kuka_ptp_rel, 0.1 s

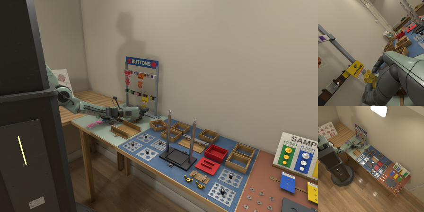R joints 75 21 41 62 45 30, 139 -703 76, 23 -97 -12, -96 -24 10, 23, tips 23 27 129, 23 85 130, 8 54 76, -14 51 67. Torso joints 678. Base. Camera -827 -32 552, 72 -60 -36, -63 -78 4

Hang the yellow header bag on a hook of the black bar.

PTP_REL {A1 0.03, A2 1.84, A3 -4.28, A4 -2.80, A5 1.92, A6 3.81}
GRIP(8.2)
